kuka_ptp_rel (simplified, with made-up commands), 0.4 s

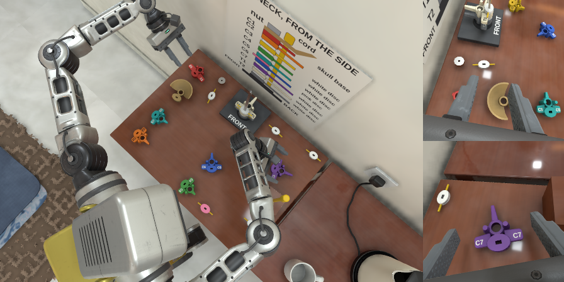R joints 88 -3 -108 68 -123 101 127, 544 -54 66, 43 -58 -70, -80 -60 0, 94. L joints 104 80 -102 78 134 -83 101, 443 409 186, 19 -66 -73, -96 -27 0, 40. Torso joints 360. Base. Camera 263 -67 1117, 12 19 -97, 86 -52 0

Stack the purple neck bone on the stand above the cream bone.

R: PTP_REL {A1 -1.38, A2 -0.63, A3 -0.76, A4 -1.59, A5 -0.74, A6 -1.19, A7 0.08}
L: PTP_REL {A1 -0.04, A2 -0.08, A3 -0.02, A4 -0.14, A5 0.05, A6 -0.02, A7 -0.07}
